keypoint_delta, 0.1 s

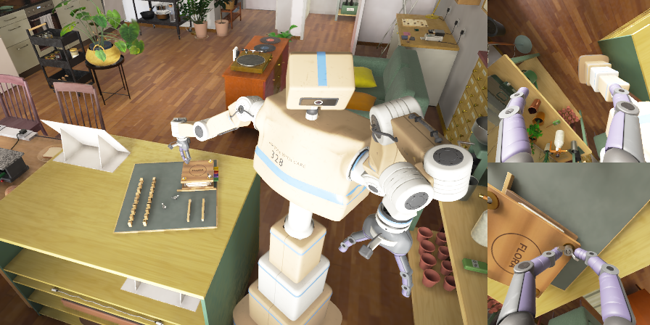R -340 1146 1448, -1 100 0, -58 0 82, 18, tips 0 -18 146, 0 17 147. L 268 625 412, 0 100 0, -68 0 73, 126, tips 0 75 146, 0 -74 147. Base. Camera 1241, -1 63 78, 100 1 0

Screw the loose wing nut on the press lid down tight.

R499500499485500499518500504t500501500i500500499 L500500500 B500500500
